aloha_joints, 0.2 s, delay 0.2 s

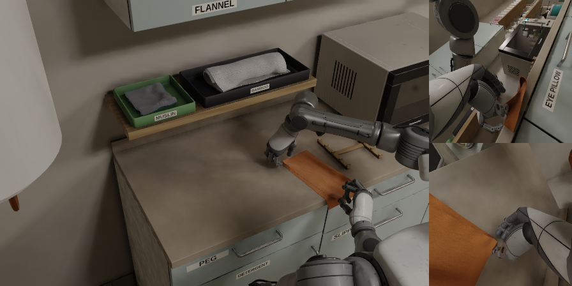R joints 80 16 -62 62 78 -74 -53, 765 46 35, 36 -29 -89, -22 90 -38, 28, tips 15 29 134, 25 74 136, 7 72 135, -12 73 131. L joints 30 15 -74 104 -65 -72 56, 548 -75 30, 91 13 -40, -40 50 -77, 27, tips 15 -29 134, 25 -72 135, 7 -72 135, -11 -43 71. Torso joints 662. Base. Camera -330 543 996, 78 -18 -61, -23 -97 -1
[0.522, 0.255, -1.287, 1.822, -1.134, -1.264, 0.975, 0.26, 0.015, -0.029, 0.134, 0.025, -0.072, 0.135, 0.007, -0.072, 0.135, -0.011, -0.043, 0.071, 1.397, 0.285, -1.087, 1.081, 1.362, -1.293, -0.934, 0.27, 0.015, 0.029, 0.134, 0.025, 0.074, 0.136, 0.007, 0.072, 0.135, -0.012, 0.073, 0.131, 0.662, 0.000, 0.000, 0.000]

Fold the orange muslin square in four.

[0.497, 0.305, -1.302, 1.939, -1.096, -1.272, 0.917, 0.29, 0.015, -0.027, 0.134, 0.025, -0.073, 0.135, 0.007, -0.074, 0.135, -0.011, -0.043, 0.071, 1.421, 0.280, -1.046, 1.091, 1.390, -1.311, -0.872, 0.29, 0.015, 0.027, 0.134, 0.025, 0.074, 0.135, 0.007, 0.073, 0.135, -0.012, 0.074, 0.131, 0.662, 0.000, 0.000, 0.000]
